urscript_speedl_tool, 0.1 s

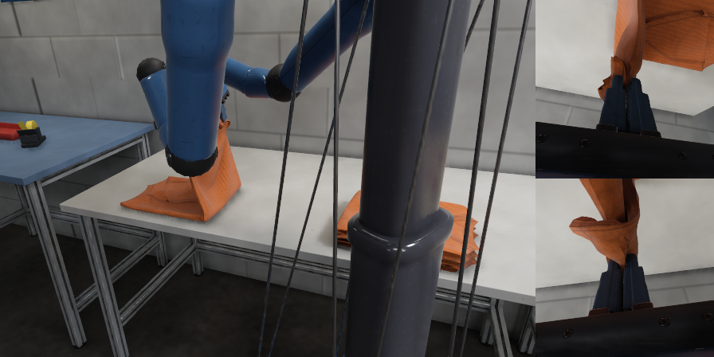R -168 320 1279, 19 91 36, -92 4 38, 7. L -239 320 1083, 23 86 46, -92 4 38, 7. Base. Camera 599, -1 40 92, 100 3 0

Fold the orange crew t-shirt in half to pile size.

speedl(in_tool([0.016, 0.042, 0.039, 0.04, -0.02, -0.01]), a=5) # right
rq_move(243) # right
speedl(in_tool([0.024, 0.042, 0.040, 0.08, 0.05, -0.03]), a=5) # left
rq_move(237) # left
set_base([0.000, 0.000, 0.00])
